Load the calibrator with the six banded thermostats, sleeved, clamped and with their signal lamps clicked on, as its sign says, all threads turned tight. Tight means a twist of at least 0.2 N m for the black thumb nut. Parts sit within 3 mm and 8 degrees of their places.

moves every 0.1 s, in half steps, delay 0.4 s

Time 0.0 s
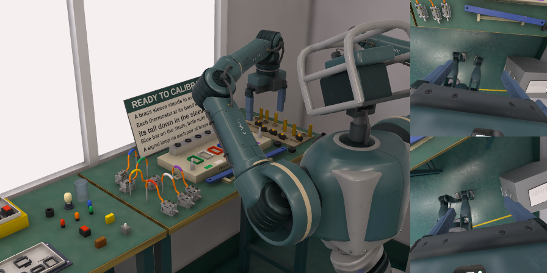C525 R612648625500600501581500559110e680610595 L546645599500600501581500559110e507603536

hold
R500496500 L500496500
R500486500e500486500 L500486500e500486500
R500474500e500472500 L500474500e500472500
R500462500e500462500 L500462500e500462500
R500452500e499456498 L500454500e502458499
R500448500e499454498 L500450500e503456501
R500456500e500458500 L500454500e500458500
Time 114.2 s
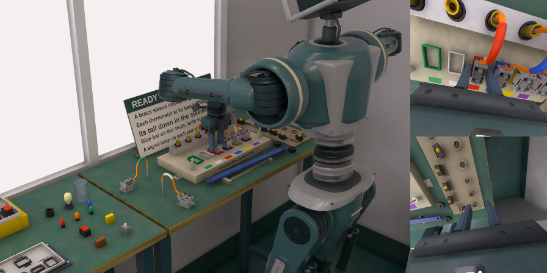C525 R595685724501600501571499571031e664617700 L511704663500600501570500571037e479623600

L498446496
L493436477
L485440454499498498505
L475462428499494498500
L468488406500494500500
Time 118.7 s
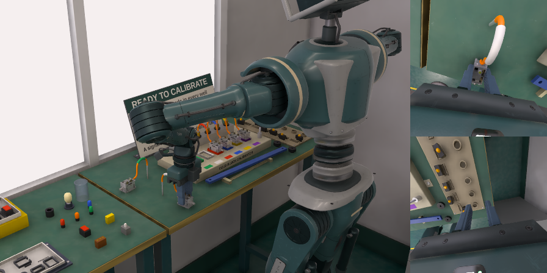C525 R595685724501600501571499571031e664617700 L486711587500600501558499582024e470619524

L509428540500504500500e486474525
L514436558500504500500e479472556
L518452580500504500500
L522472596499506498500
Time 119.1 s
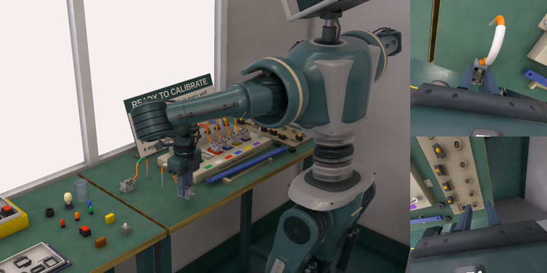C525 R595685724501600501571499571031e664617700 L487699589500600501558499581024e471615520

L525486606500508500500
L526496605500508500500
L526498605502506499500
L526500605502506499500e509496614
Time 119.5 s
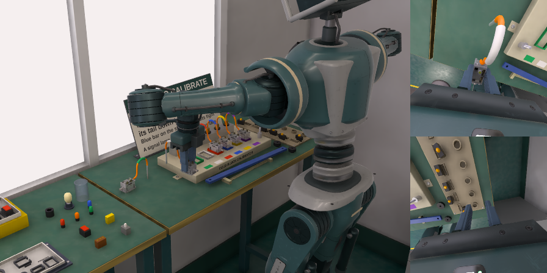C525 R595685724501600501571499571031e664617700 L490687603500600501561500579024e465610538

L526500608503508501500
L525500606501508502500
L523502594500506500500
L517506579502506499500
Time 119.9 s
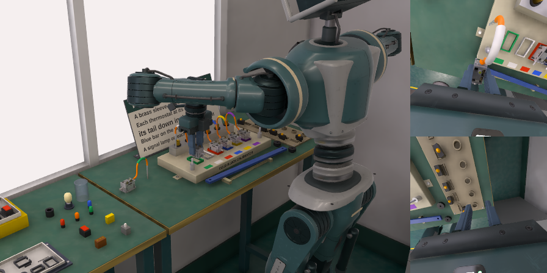C525 R595685724501600501571499571031e664617700 L496686626500600500565500576024e464610565

L511514553
L506522529
L502516513
hold
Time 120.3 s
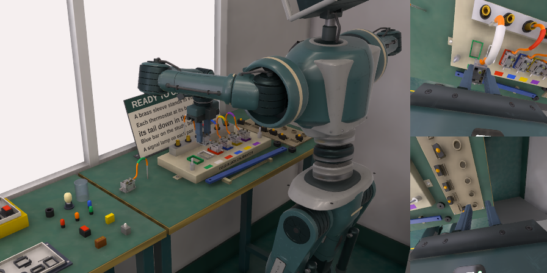C525 R595685724501600501571499571031e664617700 L501686648500600500569500572024e470611585

hold
hold
hold
L499502498
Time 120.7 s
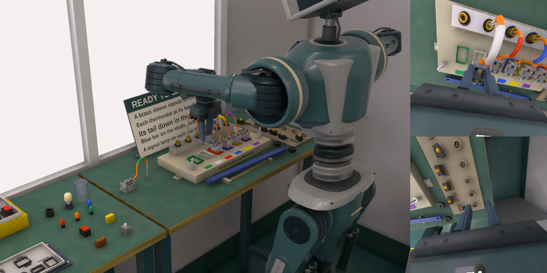C525 R595685724501600501571499571031e664617700 L502689654500600501570499572024e471614588

L499506498
L500510500
L500510500
L500510500
L500510500
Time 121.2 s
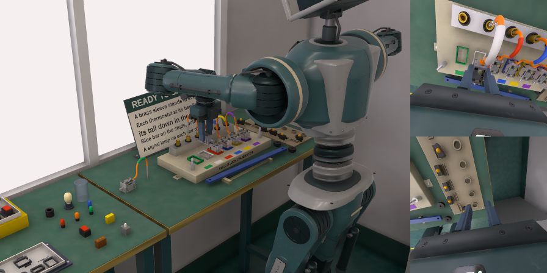C525 R595685724501600501571499571031e664617700 L502690654500600501570499572024e471614588

L501512502
L501512502
L500510500
L499510498
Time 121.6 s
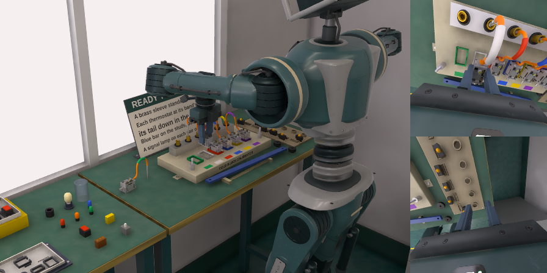C525 R595685724501600501571499571031e664617700 L502692654500600501570499572024e471615589

L499512498
L500512500
L500510500
L500510500
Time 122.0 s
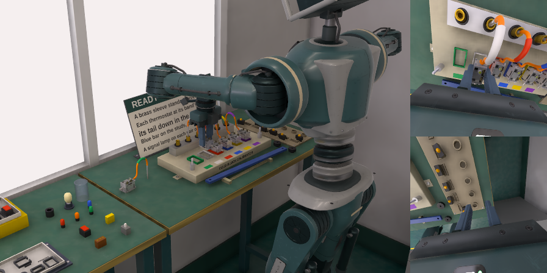C525 R595685724501600501571499571031e664617700 L502695654500600501570499572024e472617589

L500510500
L500512500
L500512500
L500510500
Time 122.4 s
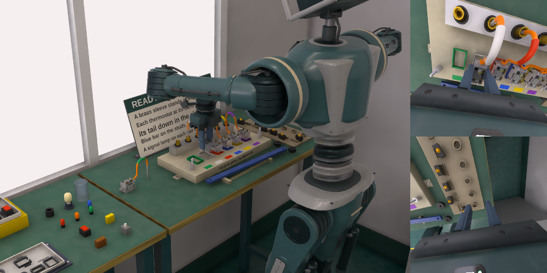C525 R595685724501600501571499571031e664617700 L502698654500600501570499572024e472618589

L500508500
L500510500
L500512500
L500512500
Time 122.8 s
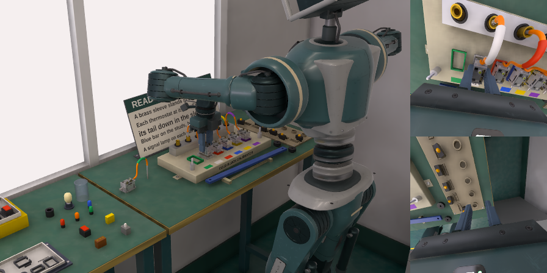C525 R595685724501600501571499571031e664617700 L502700654500600501570499572024e472620590

L500510500
hold
hold
L500502500500502500513
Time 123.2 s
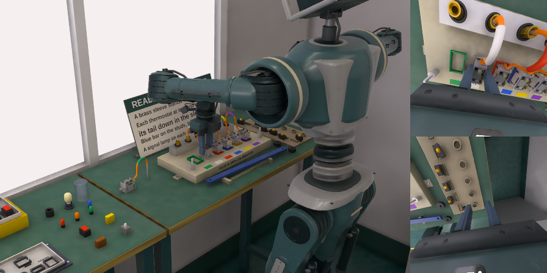C525 R595685724501600501571499571031e664617700 L502703654500600501570499572024e473621590

hold
hold
hold
hold
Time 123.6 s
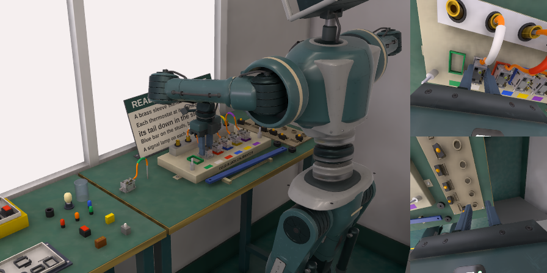C525 R595685724501600501571499571031e664617700 L502703654500600501570499571025e473621590

hold
L500474500
L500446500
L500428500
L500422500500496500500
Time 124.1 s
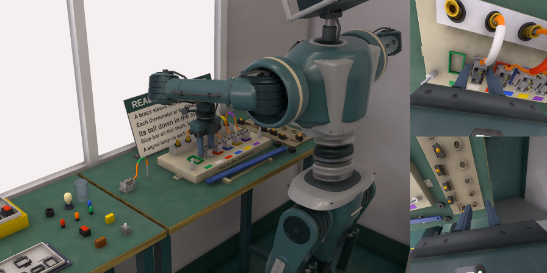C525 R595685724501600501571499571031e664617700 L502703654500600501570499571037e473621590

Re500502500 L494424496500486500500e495454489
L487432491498470501504
L476460483500446500500
L466486477500428500500
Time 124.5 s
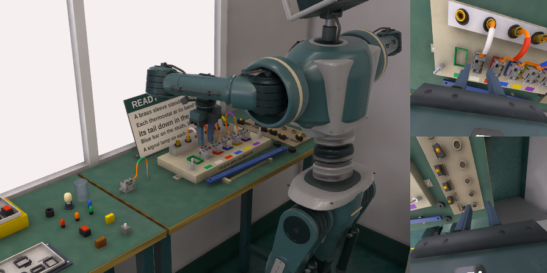C525 R595685724501600501571499571031e664617700 L502689654500600501570499572037e471614588

L461498472499418498500
L461500472500416500500
L464502473500418500500
L463500476500418500500e492490471
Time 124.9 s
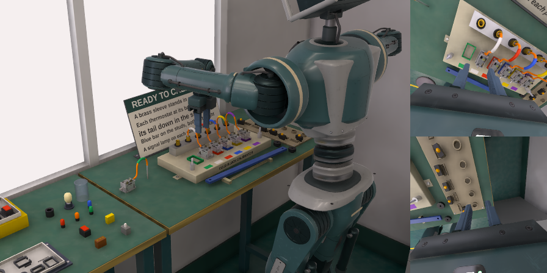C525 R595685724501600501571499571031e664617700 L497680650500600501538499592041e469608582

L462500474500416500500
L462500474500416500500
L461502472500416500500
L462502474498418501500
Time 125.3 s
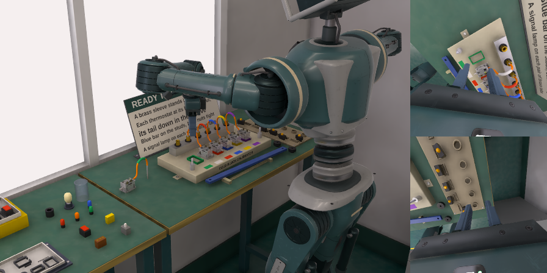C525 R595685724501600501571499571031e664617700 L489680645500600501476499597041e466607575

L462500474498418501500
L462500474500416500500
L462500474501416502500e496492466
L462500474501418502500
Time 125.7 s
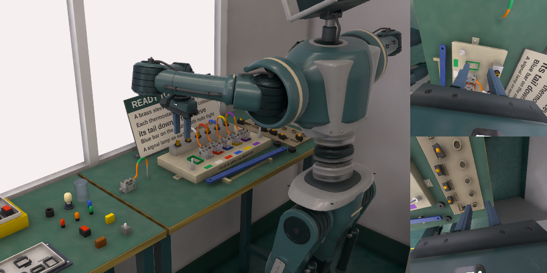C525 R595685724501600501571499571031e664617700 L480680639500600501423500564041e465607567

L462498474500418500500
L461500472500416500500
L464500473498416501500
L464500473498416501500
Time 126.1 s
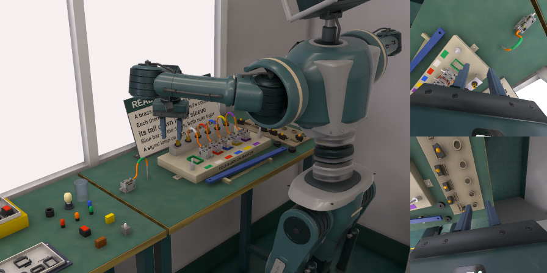C525 R595685724501600501571499571031e664617700 L472680633500600501400500506041e464607560

L462500474500416500500
L462500474500416500500e501496475
L462500474500418500500e501496479
L462500474500418500500e502496477
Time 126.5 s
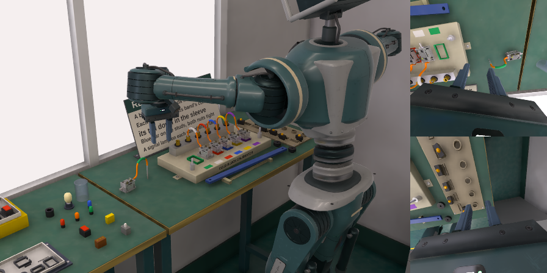C525 R595685724501600501571499571031e664617700 L465680628500600500412500452041e464607555

L462500474501416502500
L464500473499416503500
L464500473498416501500
L462502474500418500500
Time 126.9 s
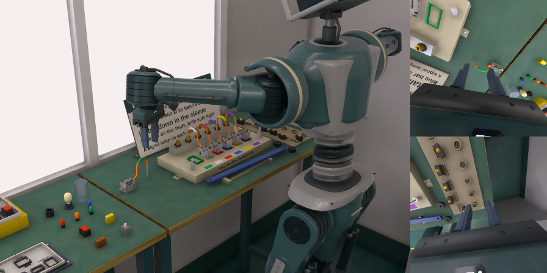C525 R595685724501600501571499571031e664617700 L456680622500600501466501406041e464607549

L462502474500418500500
L462504474500420500500e502500486
L469522478500430500500e501502493
L476540483500444500500
